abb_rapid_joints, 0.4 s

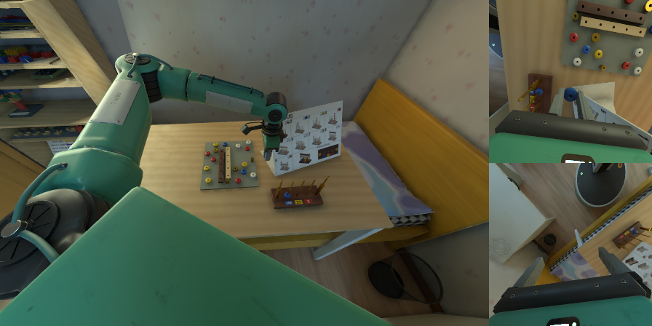R joints 7 112 20 121 -57 100 -144, 375 -418 463, 0 0 -100, 0 100 0, 110. L joints 96 38 -105 107 91 -78 9, 549 150 181, 0 1 -100, 87 49 0, 25. Torso joints 678. Base. Head 27 51. Camera 122 33 663, 56 29 -78, 45 -89 0
T_ROB_R: MoveAbsJ [7.1,112.2,19.8,120.5,-56.7,100.2,-143.8], vmax, fine, tool0;
T_ROB_R: g_MoveTo 110.0;
T_ROB_L: MoveAbsJ [95.9,37.9,-104.7,107.5,90.9,-78.4,8.5], vmax, fine, tool0;
T_ROB_L: g_MoveTo 24.9;
Set_torso [678.0];
Set_base [0.0,0.0,0.0];
Set_head [26.9,50.9];

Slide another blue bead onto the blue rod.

T_ROB_R: MoveAbsJ [7.2,112.7,20.2,120.0,-56.0,100.5,-144.1], vmax, fine, tool0;
T_ROB_L: MoveAbsJ [97.6,27.1,-103.1,107.7,93.3,-79.1,21.3], vmax, fine, tool0;
T_ROB_L: g_MoveTo 0.0;
Set_torso [672.0];
Set_base [-0.1,0.1,0.0];
Set_head [26.7,50.9];
